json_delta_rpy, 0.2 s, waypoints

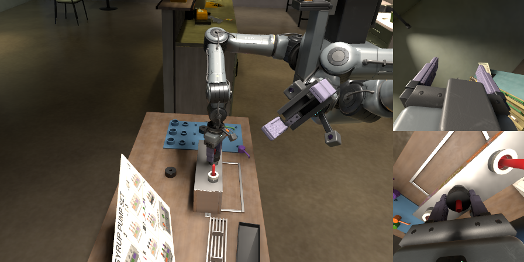R 408 -52 938, 0 0 -100, 67 74 0, 50. L 434 585 1490, 64 74 22, 55 -25 -80, 94. Base. Camera 671 1030 1748, -14 -84 -53, -99 15 3

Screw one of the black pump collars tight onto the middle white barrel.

{"right": {"position": {"x": 0.0, "y": 0.0, "z": -5.0}, "grip": 0.48}, "base": {"forward": 0.0, "left": -0.1, "turn_left": 0.0}}
